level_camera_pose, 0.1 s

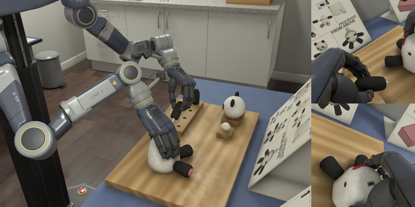R 1 556 745, 1 100 10, 69 7 -72, 77, tips 15 5 124, 22 98 126, 4 97 125, -12 91 122, -28 92 108. L 60 518 908, -11 93 -34, -76 14 63, 20, tips 15 -27 124, 23 -63 125, 7 -62 126, -10 -42 57, -22 -42 51. Base. Camera 654, -2 48 87, 100 4 0
R500639436501600510569507428077t500500500i500500500m500500500r500500500l500500500 L515629477489593466424514563020t500500500i500500500m500500500r500500500l500500500 B500500500

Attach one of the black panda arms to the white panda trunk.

R500640436500600510570507429062t498529496i499483502m501487500 L513631471478581446415511552006t501479494i498510497m499512495
